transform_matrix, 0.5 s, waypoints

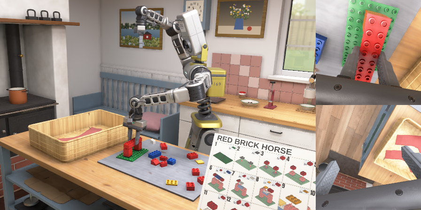R 398 -63 536, 0 0 -100, 0 100 0, 110. L 428 414 82, 8 -4 -100, 86 -50 9, 30. Base. Camera 393 1793 618, -6 -97 -24, -100 5 3
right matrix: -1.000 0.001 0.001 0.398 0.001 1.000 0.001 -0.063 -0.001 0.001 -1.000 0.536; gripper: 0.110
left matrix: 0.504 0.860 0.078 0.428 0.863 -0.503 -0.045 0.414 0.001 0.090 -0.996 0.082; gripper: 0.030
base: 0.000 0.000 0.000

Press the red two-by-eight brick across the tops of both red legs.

right matrix: -1.000 0.001 0.001 0.399 0.001 1.000 0.001 -0.063 -0.001 0.001 -1.000 0.536
left matrix: 0.505 0.863 -0.010 0.426 0.863 -0.505 0.000 0.415 -0.005 -0.009 -1.000 0.066; gripper: 0.021
